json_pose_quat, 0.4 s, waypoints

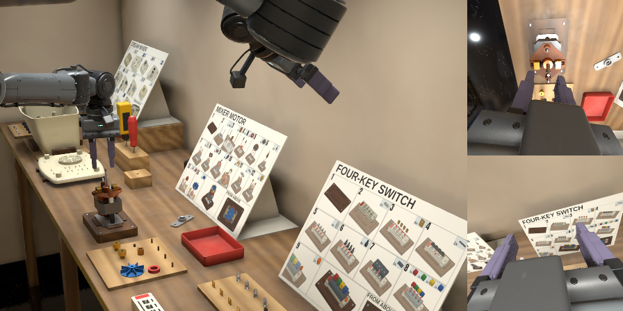R 471 -281 477, 74 -16 -65, -28 -95 -9, 94. L 363 350 191, 0 0 -100, 89 -46 0, 34. Base. Camera -417 -1061 720, 63 72 -31, 75 -66 0
{"right": {"position": [0.471, -0.281, 0.477], "rotation": [0.017, 0.897, -0.150, 0.416], "gripper": 0.094}, "left": {"position": [0.363, 0.350, 0.191], "rotation": [0.000, -0.854, -0.520, 0.003], "gripper": 0.034}, "base": [0.000, 0.000, 0.000]}

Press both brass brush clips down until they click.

{"right": {"position": [0.471, -0.281, 0.476]}, "left": {"position": [0.367, 0.349, 0.152], "rotation": [-0.001, -0.791, -0.611, 0.000]}, "base": [0.000, -0.001, 0.001]}
